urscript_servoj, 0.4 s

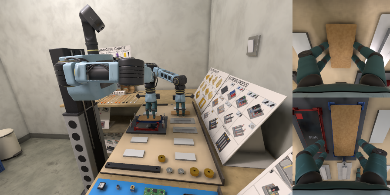R joints 89 12 -103 105 86 -77 3, 355 35 71, 0 0 -100, -1 100 0, 78, tips 19 -47 131, 19 47 131, -19 47 131, -19 -47 131. L joints 75 33 -91 80 -101 79 -42, 530 159 22, 0 0 -100, 0 -100 0, 55, tips 19 35 131, 19 -36 131, -19 -36 131, -19 35 131. Torso joints 661. Base. Camera 494 -720 410, -21 93 -29, 98 19 -9
servoj([1.5575, 0.2021, -1.7956, 1.8304, 1.4985, -1.3513, 0.0603]) # right
rq_move(77) # right
set_thumb([0.019, -0.047, 0.131]) # right
set_index([0.019, 0.047, 0.131]) # right
set_middle([-0.019, 0.047, 0.131]) # right
set_ring([-0.019, -0.047, 0.131]) # right
servoj([1.3099, 0.5708, -1.5813, 1.3890, -1.7642, 1.3820, -0.7333]) # left
rq_move(129) # left
set_thumb([0.019, 0.035, 0.131]) # left
set_index([0.019, -0.036, 0.131]) # left
set_middle([-0.019, -0.036, 0.131]) # left
set_ring([-0.019, 0.035, 0.131]) # left
set_torso([0.661])
set_base([0.000, 0.000, 0.0000])

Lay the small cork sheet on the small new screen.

servoj([1.5939, 0.2998, -1.7739, 1.6048, 1.5863, -1.3722, -0.2761]) # right
set_middle([-0.019, 0.048, 0.131]) # right
servoj([1.3217, 0.5757, -1.5753, 1.4014, -1.7569, 1.3963, -0.7291]) # left
rq_move(158) # left
set_thumb([0.019, 0.036, 0.131]) # left
